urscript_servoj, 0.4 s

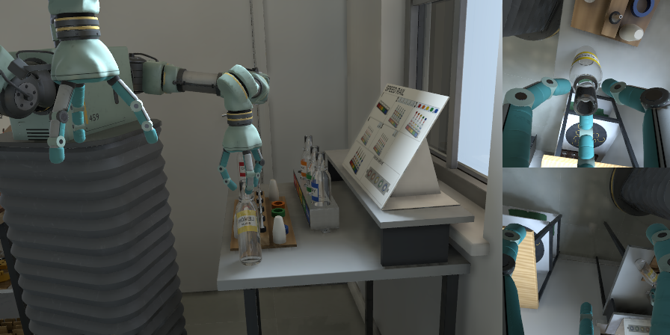R joints -14 134 15 116 -76 83 97, 378 -359 400, 0 0 -100, 0 100 0, 142, tips 0 -82 147, 71 41 147, -71 41 147. L joints 80 18 -82 103 -139 119 108, 459 32 204, 0 0 -100, 41 91 0, 42, tips 0 29 147, 25 -15 147, -25 -15 147. Torso joints 447. Base. Camera 828 -875 516, -35 90 -27, 94 34 -7
servoj([-0.2448, 2.3328, 0.2656, 2.0295, -1.3229, 1.4450, 1.6952]) # right
rq_move(0) # right
set_thumb([0.000, -0.082, 0.147]) # right
set_index([0.071, 0.041, 0.147]) # right
set_middle([-0.071, 0.041, 0.147]) # right
servoj([1.3911, 0.3229, -1.4255, 1.7959, -2.4326, 2.0853, 1.8891]) # left
rq_move(179) # left
set_thumb([0.000, 0.029, 0.147]) # left
set_index([0.025, -0.015, 0.147]) # left
set_middle([-0.025, -0.015, 0.147]) # left
set_torso([0.447])
set_base([0.000, 0.000, 0.0000])

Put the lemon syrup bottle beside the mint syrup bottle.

servoj([1.3621, 0.3214, -1.4381, 1.7858, -2.4508, 2.0610, 1.8931]) # left
set_index([0.025, -0.014, 0.146]) # left
set_base([0.000, 0.000, -0.0002])
